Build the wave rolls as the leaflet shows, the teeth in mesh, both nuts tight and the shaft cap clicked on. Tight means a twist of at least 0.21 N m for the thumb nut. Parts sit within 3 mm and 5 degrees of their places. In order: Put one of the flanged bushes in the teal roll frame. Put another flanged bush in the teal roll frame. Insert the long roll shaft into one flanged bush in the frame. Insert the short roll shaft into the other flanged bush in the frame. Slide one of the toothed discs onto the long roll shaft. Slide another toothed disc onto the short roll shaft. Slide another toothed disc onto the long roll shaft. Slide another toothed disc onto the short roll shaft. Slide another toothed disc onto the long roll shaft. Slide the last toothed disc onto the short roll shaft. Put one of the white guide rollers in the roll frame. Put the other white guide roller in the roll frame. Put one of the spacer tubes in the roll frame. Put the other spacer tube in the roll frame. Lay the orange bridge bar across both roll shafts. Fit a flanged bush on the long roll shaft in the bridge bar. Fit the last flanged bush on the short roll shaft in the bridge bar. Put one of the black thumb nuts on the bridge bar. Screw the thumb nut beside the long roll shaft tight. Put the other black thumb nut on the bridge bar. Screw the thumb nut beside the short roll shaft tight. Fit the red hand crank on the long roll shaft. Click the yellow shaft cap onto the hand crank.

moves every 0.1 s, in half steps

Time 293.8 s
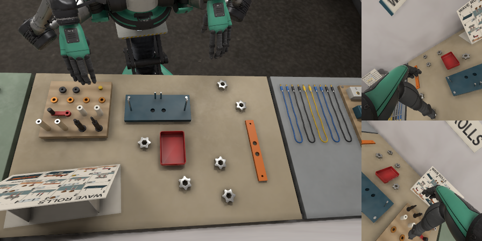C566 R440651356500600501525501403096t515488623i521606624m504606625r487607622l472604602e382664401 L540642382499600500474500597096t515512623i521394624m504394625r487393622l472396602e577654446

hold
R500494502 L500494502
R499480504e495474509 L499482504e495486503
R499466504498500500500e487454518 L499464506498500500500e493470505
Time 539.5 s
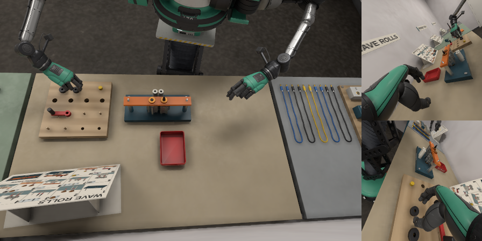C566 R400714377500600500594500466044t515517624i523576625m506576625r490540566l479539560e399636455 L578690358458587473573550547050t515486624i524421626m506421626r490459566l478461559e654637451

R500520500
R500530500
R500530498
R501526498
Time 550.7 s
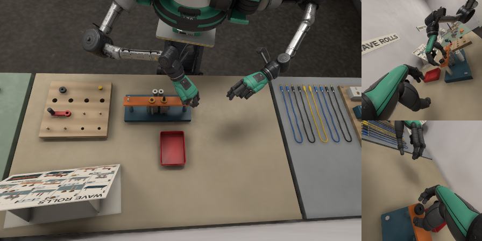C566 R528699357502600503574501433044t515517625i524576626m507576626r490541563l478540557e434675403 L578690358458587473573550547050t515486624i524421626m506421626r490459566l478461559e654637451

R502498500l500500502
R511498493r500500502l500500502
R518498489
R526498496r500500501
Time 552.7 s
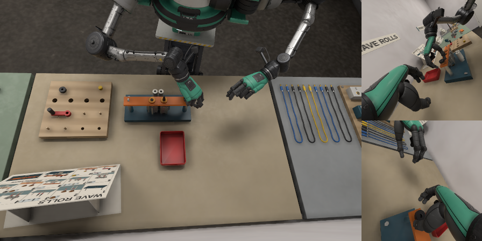C566 R533698356502600503574501433051t514510624i524576626m507576626r490540566l479539560e438676400 L578690359458587473573550547050t515486624i524421626m506421626r490459566l478461559e654637451

R534498488t506505501
R522500474t503508500
R508500467t500508500
R492500467t497507499
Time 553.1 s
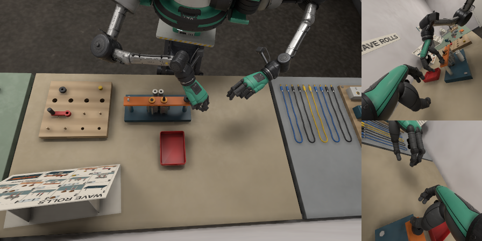C566 R537698352502600504574501433046t524515625i524576626m507576626r490540566l479539560e443675397 L578690359458587473573550547050t515486624i524421626m506421626r490459566l478461559e654637452

R478500468t494506499
R464500480
R460500495t490498500
R465502515t490493501
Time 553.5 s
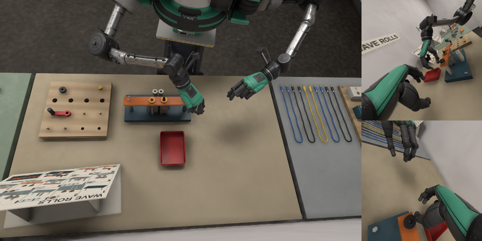C566 R532698348502600503574501433032t516529622i524576626m507576626r490540566l479539560e440674398 L578690358458587473573550547050t515486624i524421626m506421626r490459566l478461559e654637451

R474502529t492487502
R491502537t496485502
R505502538t500486502
R522502530t505490501
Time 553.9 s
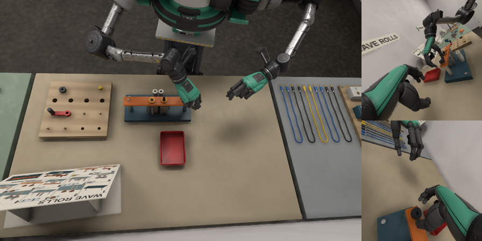C566 R530698355502600503574501433048t508514624i524576626m507576626r490540566l479539560e437675401 L578690358458587473573550547050t515486624i524421626m506421626r490459566l478461559e654637451

R529500518t506496501
R533500502t506500500
R530500489t505504500
R520500474t503507500
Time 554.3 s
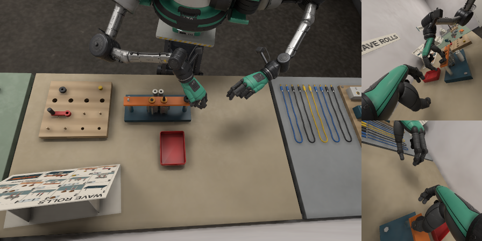C566 R536699355502600504574501433054t517507625i524576626m507576626r490540566l479539560e442676399 L578690359458587473573550547050t515486624i524421626m506421626r490459566l478461559e654637451

R508500465t501510500
R493500463t498512499
R477500466t494511499e487488499
R464500478t492510499
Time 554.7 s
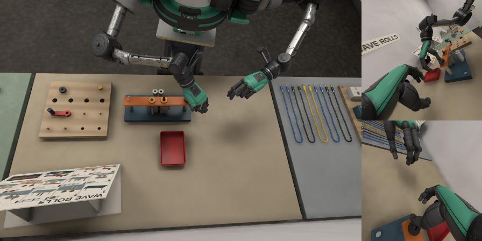C566 R536699350502600503574501433038t526523623i524576626m507576626r490540566l479539560e443675397 L579690359458587473573550547050t515486624i524421626m506421626r490459566l478461559e654637452

R457502492t489503500
R462502513t487496500
R471504526t488489501
R488502536t492484502
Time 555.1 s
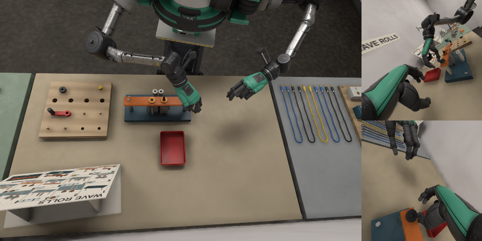C566 R529699351502600503574501433033t508528622i524576626m507576626r490540566l479539560e438674400 L578690358458587473573550547050t515486624i524421626m506421626r490459566l478461559e654637451

R503502538t498483503
R520502530t503486502
R530500520t506492501
R533500502t508498501
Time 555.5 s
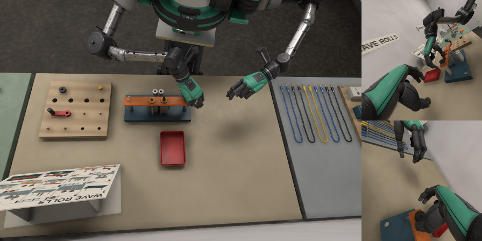C566 R533699356502600503574501433053t508508624i524576626m507576626r490540566l479539560e438676400 L578690358458587473573550547050t515486624i524421626m506421626r490459566l478461559e654637451

R530500488t509503501
R523500476t508508501
R510500467t505513500
R493500463t500515500
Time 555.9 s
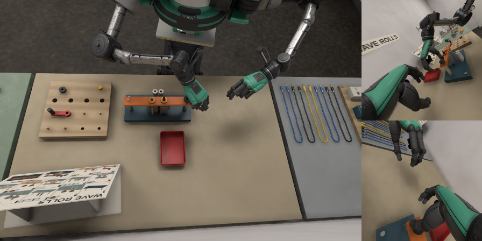C566 R537699352502600504574501433052t523509625i524576626m507576626r490540566l479539560e443675397 L578690359458587473573550547050t515486624i524421626m506421626r490459566l478461559e654637451

R477500466t496514499
R464500478t491512499
R456502490t487506499
R461502509t489497500
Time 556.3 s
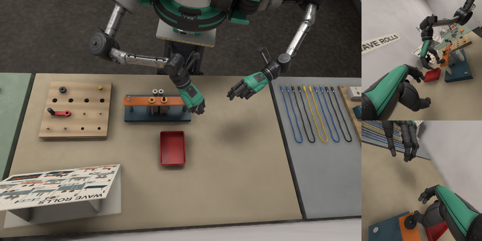C566 R532699349502600503574501432029t519532622i524576626m507576626r490540566l479539560e441675398 L578690358458587473573550547050t515486624i524421626m506421626r490459566l478461559e654637451

R471502526t489490501
R488500536t493485503
R499502539t498482503
R494502536t503483503
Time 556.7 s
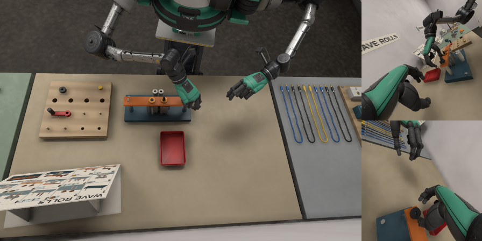C566 R529699355502600503574501433043t505518623i524576626m507576626r490540566l479539560e437675401 L578690358458587473573550547050t515486624i524421626m506421626r490459566l478461559e654637451

R486502528t507488502
R487500514t507497501
Rt505503500
Rt504506500
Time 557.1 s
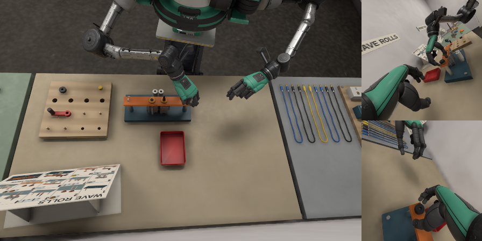C566 R528699358502600503574501433047t514514625i524576626m507576626r490540566l479539560e434676403 L578690358458587473573550547050t515486624i524421626m506421626r490459566l478461559e654637451

hold
R504500499
R510502491
R518502487
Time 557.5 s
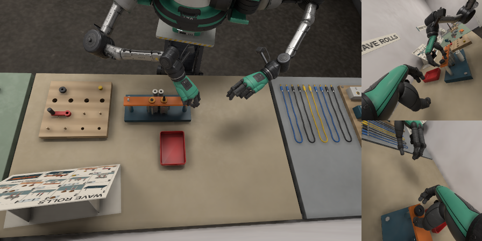C566 R529699356502600503574501433044t515517625i524576626m507576626r490540566l479539560e435676403 L578690358458587473573550547050t515486624i524421626m506421626r490459566l478461559e654637451

R526502496
R532500505
R537498499
R536498487t501506499
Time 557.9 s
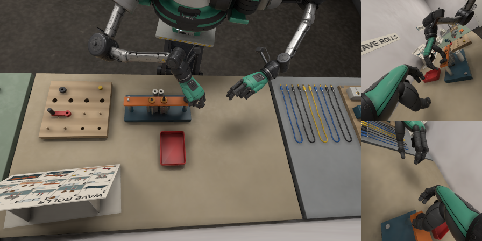C566 R535699356502600504574501433049t516512625i524576626m507576626r490540566l479539560e440676400 L578690359458587473573550547050t515486624i524421626m506421626r490459566l478461559e654637451

R526498471t500508499
R511500460t499508499
R492500459t497507499
R473500465t495504499
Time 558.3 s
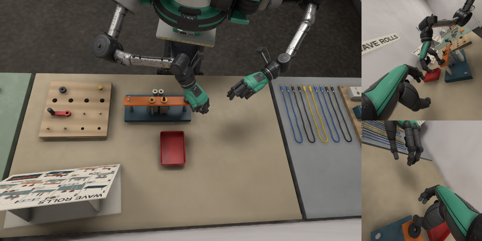C566 R537699349501600504574501433039t517522624i524576626m507576626r490540566l479539560e444676397 L578690358458587473573550547050t515486624i524421626m506421626r490459566l478461559e654637451

R461502483t496500500e471490507
R459502500t497498500
R465500519t498496501
R479498530t500495501
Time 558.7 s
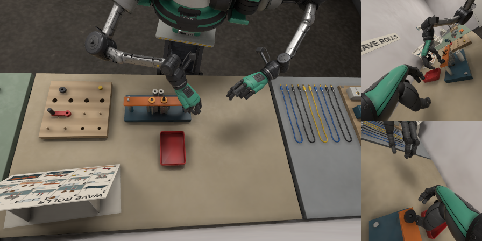C566 R529700350502600503574501433040t512521624i524576626m507576626r490540566l479539560e438674399 L578690358458587473573550547050t515486624i524421626m506421626r490459566l478461559e654637451

R494498536t501495501
R509498537t503495501
R524498531t505496501
R536498520t507499500
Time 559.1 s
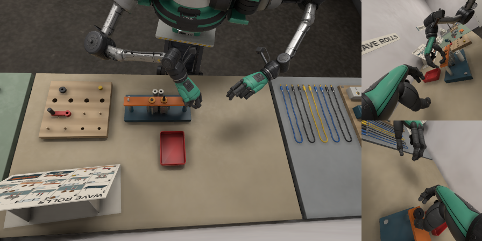C566 R531699356502600503574501433048t512513625i524576626m507576626r490540566l479539560e437675401 L578690358458587473573550547050t515486624i524421626m506421626r490459566l478461559e654637451

R540498503
R535500485t504504499
R523500470t501505500
R509500463t500505500
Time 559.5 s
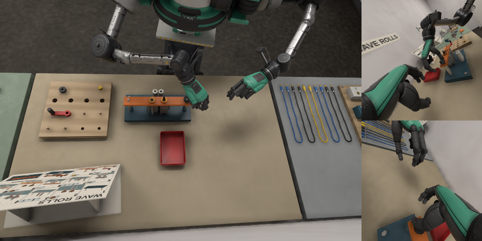C566 R538699353502600504574501433045t520516624i524576626m507576626r490540566l479539560e443676397 L578690358458587473573550547050t515486624i524421626m506421626r490459566l478461559e654637452

R490500461t497504500
R475500467t495502500
R463502482t494499500
R457502500t493496500
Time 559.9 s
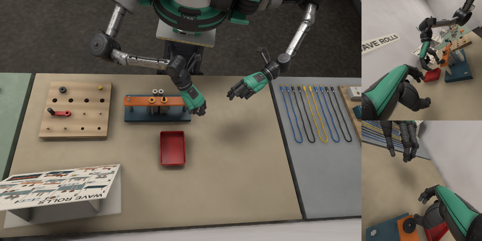C566 R533699348502600503574501433037t516524624i524576626m507576626r490540566l479539560e442675397 L578690358458587473573550547050t515486624i524421626m506421626r490459566l478461559e654637452

R464502519500500500500t495494500
R475502531t497491501
R491500539t500493501
R508498539t503494501
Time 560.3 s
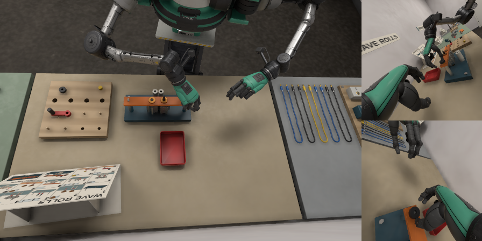C566 R529700354502600503574501433046t511516624i524576626m507576626r490540566l479539560e436675401 L578690358458587473573550547050t515486624i524421626m506421626r490459566l478461559e654637451

R524498529t504497500
R533498517t504499500
R537498499t503502500
R534500486t503504500
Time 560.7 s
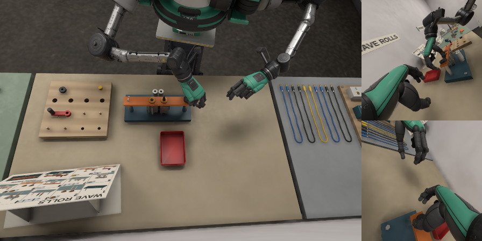C566 R536699356502600504574501433049t516512625i524576626m507576626r490540566l479539560e440676400 L578690358458587473573550547050t515486624i524421626m506421626r490459566l478461559e654637452

R524500471
R509500463t500506499
R490500461t498505499
R475500465t494505499
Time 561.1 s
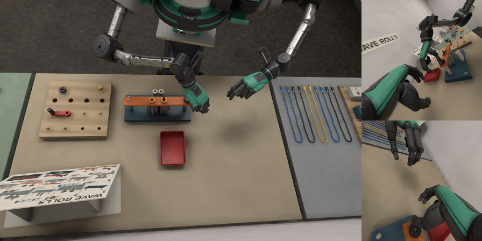C566 R537699349502600503574501432041t520520624i524576626m507576626r490540566l479539560e444676397 L578690359458587473573550547050t515486624i524421626m506421626r490459566l478461559e654637452

R460502479t492501500
R456502498t493497501
R462502520t495495501
R475500533t498494501
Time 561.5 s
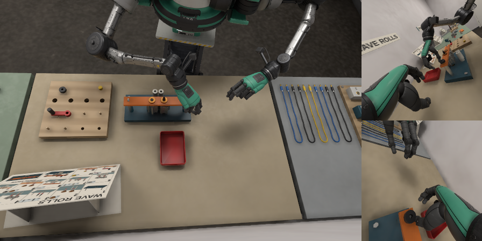C566 R529700350502600503574501433041t511520624i524576626m507576626r490540566l479539560e439675400 L578690358458587473573550547050t515486624i524421626m506421626r490459566l478461559e654637451

R493498539t500495501
R505498536t502496501
R501498529t504498500
R490498519500492500500t504500500
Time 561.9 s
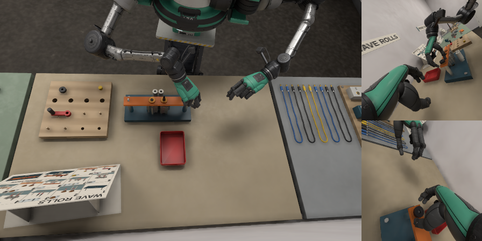C566 R529699357502600503574501433046t513515625i524576626m507576626r490540566l479539560e436676402 L578690358458587473573550547050t515486624i524421626m506421626r490459566l478461559e654637451

R488500509500458500500t502502500
R495500503500424498500t501502500
R498498500499406496500
R500498498501402496500
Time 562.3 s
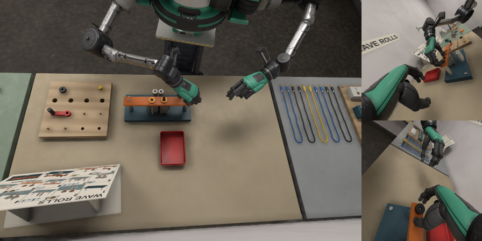C566 R527699358501600503598500480044t515517625i524576626m507576626r490540566l479539560e434673401 L578690358458587473573550547050t515486624i524421626m506421626r490459566l478461559e654637452

R501498498501402496500
R501498498499402496500
R500498500499402496500
R500496500499402496500
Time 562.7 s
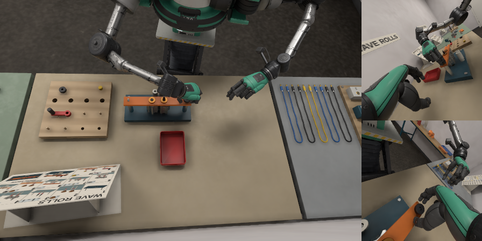C566 R528699358502600503588497548044t515517625i524576626m507576626r490540566l479539560e443670393 L578690358458587473573550547050t515486624i524421626m506421626r490459566l478461559e654637451

R500498498499404496500e569466454
R500498498500412498500e559452457
R500498500500446500500
hold
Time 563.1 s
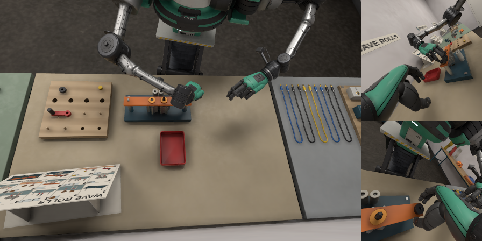C566 R528699357502600504554496584044t515517625i524576626m507576626r490540566l479539560e455663386 L578690358458587473573550547050t515486624i524421626m506421626r490459566l478461559e654637451

R500500500500498500500
hold
hold
hold
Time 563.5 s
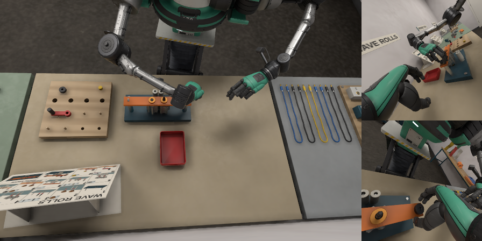C566 R528699357502600504554496584044t515517625i524576626m507576626r490540566l479539560e455663385 L578690358458587473573550547050t515486624i524421626m506421626r490459566l478461559e654637451

R498500500t500504500i500496500m500496500e493490498
R499500502t500506500i500494500m500494500e491486498
hold
Rt500505500i500494500m500494500
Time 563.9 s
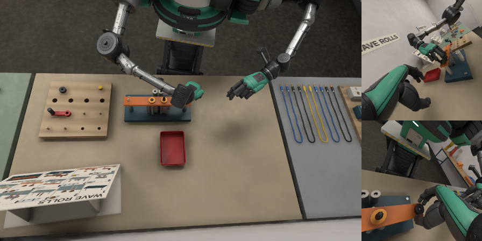C566 R528699358502600504554496584033t515522625i524570626m507570626r490540566l479539560e454661385 L578690358458587473573550547050t515486624i524421626m506421626r490459566l478461559e654637451

Rt500505500i500494500m500494500
R500500500500502500500t500505500i500494500m500494500
R500500500500518502500t500505500i500494500m500494500
R498500500500536502500t500501499i499498499m500498499
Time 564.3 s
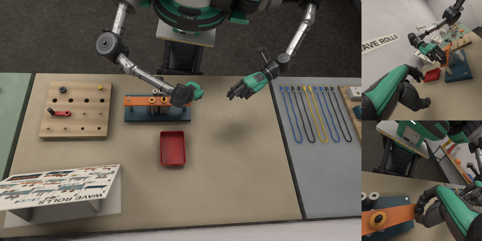C566 R528699358501600504561496580024t514526625i525564626m507565626r490540566l479539560e453661386 L578690358458587473573550547050t515486624i524421626m506421626r490459566l478461559e654637451

R498500500500546500500t502514496i498493498m499493497r500500499l500500499
R498500499500546500500t504526491i498488496m499488494r500500497l500500497
R500500498500546502500t505535486i498483494m499483492l501500497
R500498500500546502500t505533487r500500497
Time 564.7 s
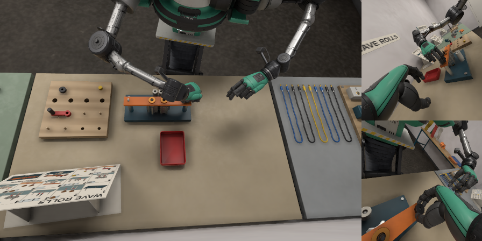C566 R528699357501600504583497555021t514528624i525564625m507565625r490540563l479539557e446664389 L578690358458587473573550547050t515486624i524421626m506421626r490459566l478461559e654637451

R500498500500548500500i497483494r500500497l501501497e460502520
R500500500500548500500m499483492
R500498500500546502500r500500497
R500500500500546502500r500500497l500500498
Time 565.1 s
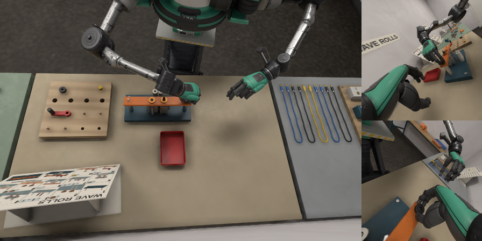C566 R528699357501600504597498525021t514528624i525563625m507565625r490540560l479540554e438665393 L578690358458587473573550547050t515486624i524421626m506421626r490459566l478461559e654637451

R500500498500546500500
R500500500500546500500r500501497l500500498
R498500500500546502500
R500500498500548502500
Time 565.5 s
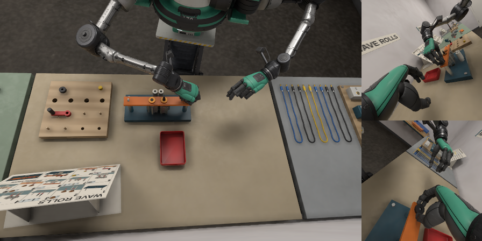C566 R528699358502600503600499492021t513528624i525563625m507565625r491541557l479540552e433665397 L578690358458587473573550547050t515486624i524421626m506421626r490459566l478461559e654637451

R500500498500548502500t507533487r499501499l500501499
R498500499500546502500
R498500499500546502500
R498500499500548502500t509533487i496484494m498483493r500502499l500501499
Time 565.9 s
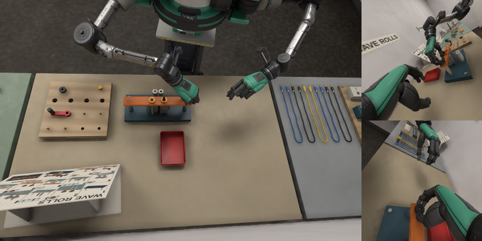C566 R528699358502600503591500459021t512528624i525563625m507565625r490542557l478541551e430666400 L578690359458587473573550547050t515486624i524421626m506421626r490459566l478461559e654637451

R498500499500548502500
R497500497500546502500
R497500497500536502500
R497500497500524502500
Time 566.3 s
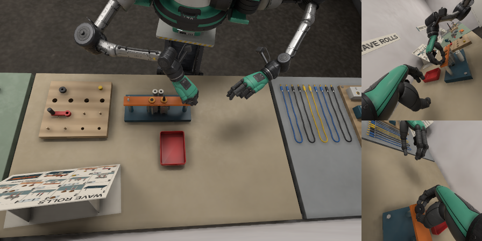C566 R528699358502600503577500436021t512528624i525563625m506565625r490543556l478542551e430667401 L578690359458587473573550547050t515486624i524421626m506421626r490459566l478461559e654637451

R497500497500518502500
R497500495500518502500t511533486m500482492
R497500495500518502500
R495500495500516502500e503496495
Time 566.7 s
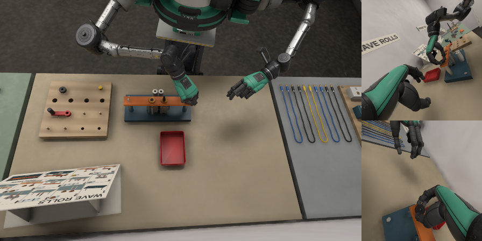C566 R528699358502600503569501428020t514528624i525562625m507566625r490543556l478542551e431668400 L578690359458587473573550547050t515486624i524421626m506421626r490459566l478461559e654637451

R495500495500516502500
R495500495500518502500
R495500495500518502500
R495500495500518502500
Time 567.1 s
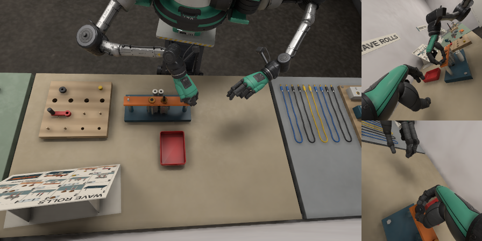C566 R528699358502600503561501421021t514528624i525562625m508566625r490543556l478542551e432668399 L578690359458587473573550547050t515486624i524421626m506421626r490459566l478461559e654637451

R495500495500518502500
R493500496500518502500
R493500496500518502500
R495500495500518502500
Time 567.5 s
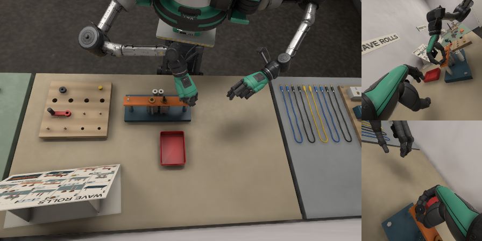C566 R528699358502600503551501414021t513528624i525561625m508566626r490543556l478542551e433669399 L578690359458587473573550547050t515486624i524421626m506421626r490459566l478461559e654637451

R493500496500518502500
R495500495500518502500
R495500495500518502500t512533486m498481491
R495500495500516502500
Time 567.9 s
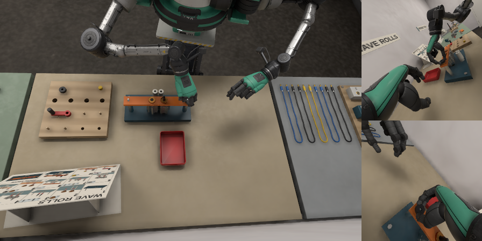C566 R528699358503600503541501409020t512528624i525562625m507566625r490543556l478542551e435670398 L578690359458587473573550547050t515486624i524421626m506421626r490459566l478461559e654637451

hold
R495500495500506502500
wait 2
Rt511526491i497488496m499486494
R495498495t504509498i499496499m499495499
Rt500499500i500501500m500501500
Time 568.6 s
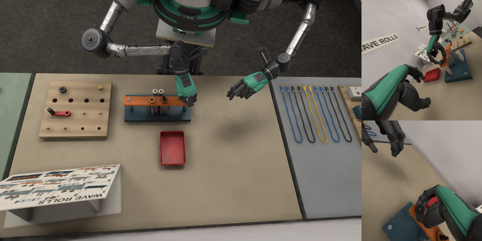C566 R528699358502600503539501408021t512528624i525562625m507566625r490543556l478542551e436670398 L578690359458587473573550547050t515486624i524421626m506421626r490459566l478461559e654637451

Rt500499500i500501500m500501500
Rt500499500i499502500m500502500
R498500500502500501500t500499500i499502500m500503500
Rt501495500i499506500m500506500r500499501l500499501
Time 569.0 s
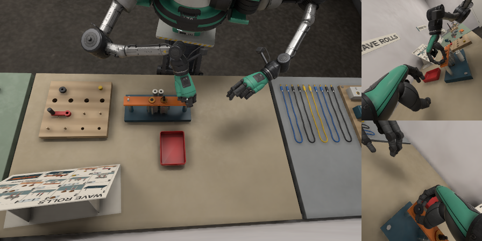C566 R527699357502600503538502408027t512525624i525565626m507568625r490543556l478542551e436670398 L578690358458587473573550547050t515486624i524421626m506421626r490459566l478461559e654637451

Rt502494500i499508500r500499502
R500500500t502496500r500498506l500499504
Rt502499500i499503500r500499504l501499504
R500496500t501499500i500502500m499502500r500499507l501499506
